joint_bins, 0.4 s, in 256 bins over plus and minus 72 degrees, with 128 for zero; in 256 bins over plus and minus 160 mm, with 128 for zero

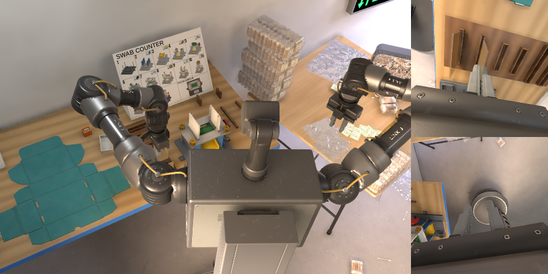R joints 140 53 -127 127 -77 25 22, 410 -370 312, 0 -1 -100, -70 -71 0, 29. L joints 101 40 -119 120 -67 -4 105, 445 281 109, 0 0 -100, 88 47 0, 2. Torso joints 740. Base. Camera -680 213 1557, 64 -6 -77, -4 -100 5

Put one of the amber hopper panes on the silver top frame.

128 128 128 128 128 128 128 67 145 116 134 119 122 151 132 0 127 128 128 128
